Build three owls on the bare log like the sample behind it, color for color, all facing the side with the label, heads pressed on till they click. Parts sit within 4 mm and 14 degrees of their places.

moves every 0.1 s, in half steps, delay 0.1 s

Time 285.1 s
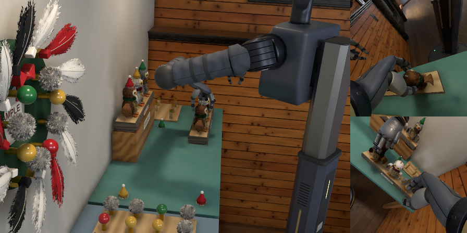C521 R581639733500600500400500497014t514526625i515568625m506543574r490541566l479539559e684583745 L538657683501600497401501485055t515488624i524418626m506418625r490460566l479461560e498602608

Le532562498
Le535560501
L500500500e538558504
Le542556507
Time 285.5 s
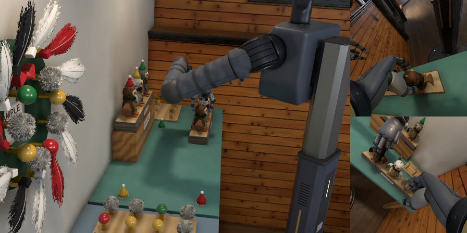C521 R581639733500600500400500497014t514526625i515568625m506543574r490541566l479539559e684583745 L538657683501600497401501484055t515488624i524418626m506418625r490460566l479461560e505615607

Le545554510
Le549552515
Le550546516
hold
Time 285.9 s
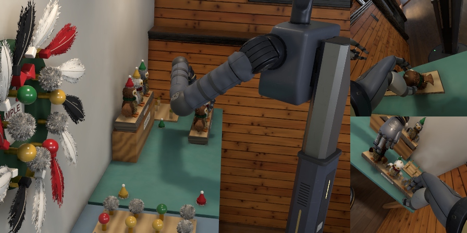C521 R581639733500600500400500497014t514526625i515568625m506543574r490541566l479539559e684583745 L538657683501600497401501484055t515488624i524418626m506418625r490460566l479461560e515628609

Le510508504
hold
hold
L499484498t500498500i499502500m500502500e487488499
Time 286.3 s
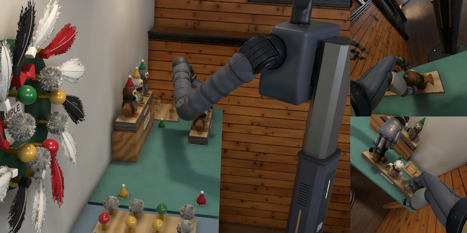C521 R581639733500600500400500497014t514526625i515568625m506543574r490541566l479539559e684583745 L538657683501600497401500485055t515488624i524418626m506418625r490460566l479461560e519631610

L500468496t500495500e474476495
L500460489t501484498i499508499m500507498r500500498l500500498e468470489
L497458477500494500500t500495499i500503499m500503499r501500500l500500499e466472475
L490466448500484500500t500504500i500499500m500499500r500500501l500500501e471488440
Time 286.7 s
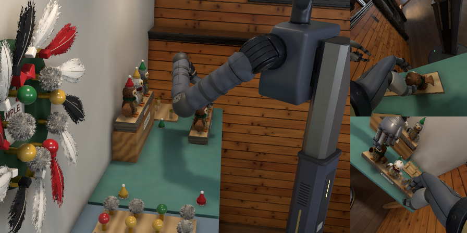C521 R581639733500600500400500497014t514526625i515568625m506543574r490541566l479539559e684583745 L538651682501600497401500485045t515482624i523422626m506422625r490460565l479461559e514627609

L479478418502476499500m500497501l500500501
L473490397502470499500
L467496388500466500500
L463502388499464498500
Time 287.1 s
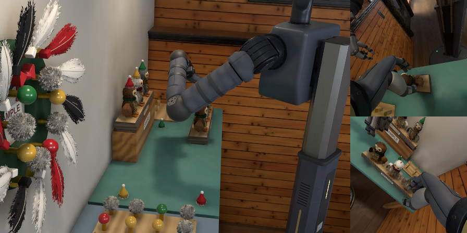C521 R581639733500600500400500497014t514526625i515568625m506543574r490541566l479539559e684583745 L533646663501600498406500465050t515485624i523421625m506421625r490460566l479461560e509625582

L461504388499464498500
L458506392500464500500e524456352
L455508395498466501500e534446361
L458510407498470501500e533434381
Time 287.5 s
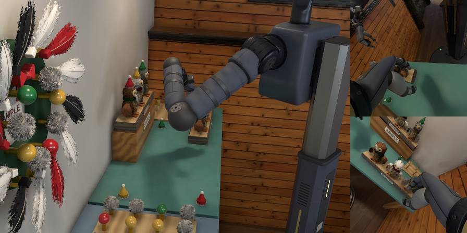C521 R581639733500600500400500497014t514526625i515568625m506543574r490541566l479539559e684583745 L525647642501600499418501443050t515486624i523421625m506421625r490460566l479461560e512619557

L463510420500474500500e530424399
L464510428500476500500e539446420
L463510431498476501500e558492440
L462512427498474501500e568516451
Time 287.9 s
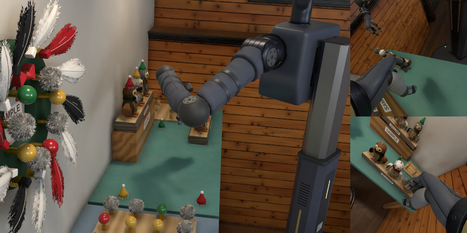C521 R581639733500600500400500497014t514526625i515568625m506543574r490541566l479539559e684583745 L517648624501600500431501427050t515486624i523421625m506421625r490460566l479461560e520605534

L457514420498472501500e573520457
L449516411498468501500
L441520403498466501500
L438524400498464501500
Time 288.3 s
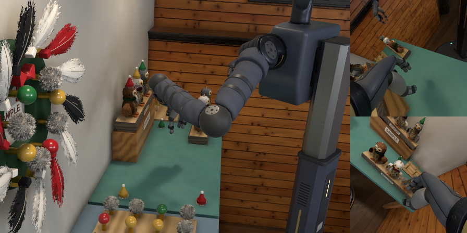C521 R581639733500600500400500497014t514526625i515568625m506543574r490541566l479539559e684583745 L507651606501600500448500414050t515486624i523421625m506421625r490460566l479461560e536609524

L435526403500464500500
L434528406500464500500
L432530407498466501500
L429532410498466501500
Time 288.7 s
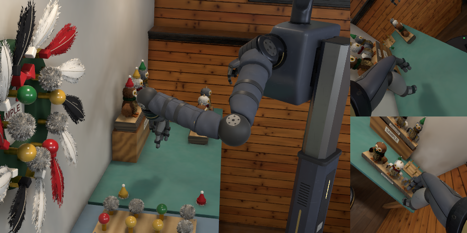C521 R581639733500600500400500497014t514526625i515568625m506543574r490541566l479539559e684583745 L493656585501600501473501404050t515486624i523421625m506421625r490460566l479461560e548613521

L428538413497464499500e496502502
L427542417497466499500e486498503
L427548422498468501500
L432558433499472503500
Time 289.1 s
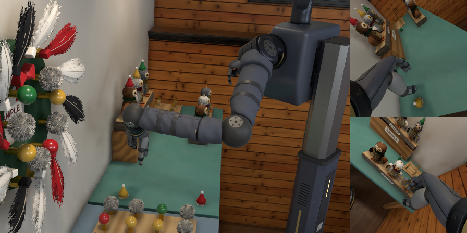C521 R581639733500600500400500497014t514526625i515568625m506543574r490541566l479539559e684583745 L475664564501600500502500400050t515486624i523421625m506421625r490460566l479461560e547614522

L444560447498476501500
L466554469500486500500
L484542487500494500500
L497522497
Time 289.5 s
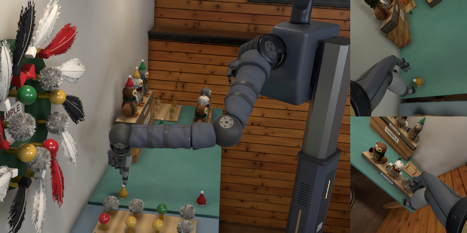C521 R581639733500600500400500497014t514526625i515568625m506543574r490541566l479539559e684583745 L465676554500600501516500401050t515486624i523421625m506421625r490460566l479461560e542617526

hold
hold
hold
L499518503t500494500i500505500m500505500
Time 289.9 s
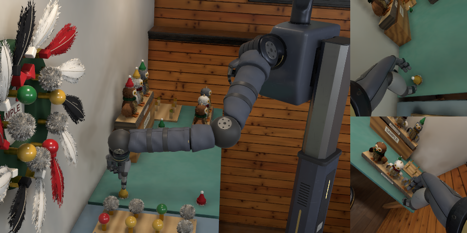C521 R581639733500600500400500497014t514526625i515568625m506543574r490541566l479539559e684583745 L465678554500600500516500401050t515486624i523421625m506421625r490460566l479461560e542617526

L499536503
L500548500i500505500m500505500
L500550500t500496500i500505500m500505500
L500538500t500497500i500505500m500505500
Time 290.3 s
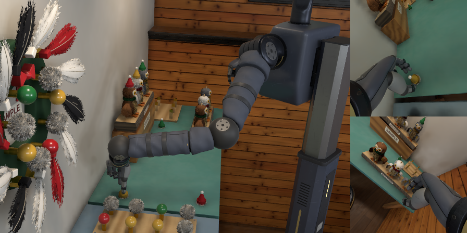C521 R581639733500600500400500497014t514526625i515568625m506543574r490541566l479539559e684583745 L464684554500600500517500401040t515480624i523426626m506426625r490460566l479461560e541619529

L500522500t500497500i500505500m500505500
Lt500496500i500505500m500505500
Lt500496500i500505500m500505500
Lt500496500i500506500m500505500
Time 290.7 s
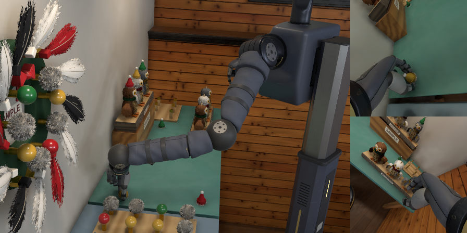C521 R581639733500600500400500497014t514526625i515568625m506543574r490541566l479539559e684583745 L464690554500600500516500401030t515477624i523432626m506432625r490460566l479461560e540621531

L500500500t500501500i500501500m500505500
Lt500496499i500502499m500501499r500500499
Lt501490498i500503499m500501499r500500497l500500498
L501498502l501500497
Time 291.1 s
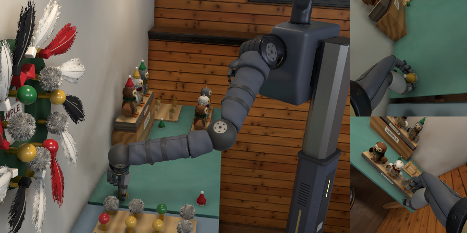C521 R581639733500600500400500497014t514526625i515568625m506543574r490541566l479539559e684583745 L464690554500600500516500401026t515477625i523435626m506436625r490460566l479461560e540621531

L503488507i500504499m500502499r500500497
L509478516i499506499m500504499r500500497l501499497
L522470543500498500500i499506498m500505498r500500497
L535468570500496500500t500492498r500500497l500500498e537498480
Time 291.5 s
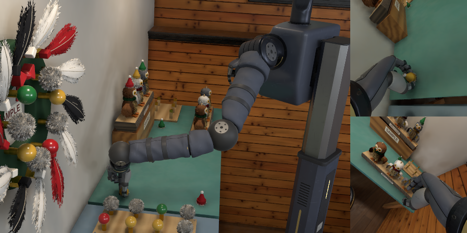C521 R581639733500600500400500497014t514526625i515568625m506543574r490541566l479539559e684583745 L465688556500600500516500401024t515474624i524435626m506435625r490460562l479460556e541621530

L545466590500496500500m500504499r500500497l500500498
L549464599t501490498l500500498
L550464603502496499500r500499498l500499498
L550466603502496499500t501490498i499505499r500499498l500499498
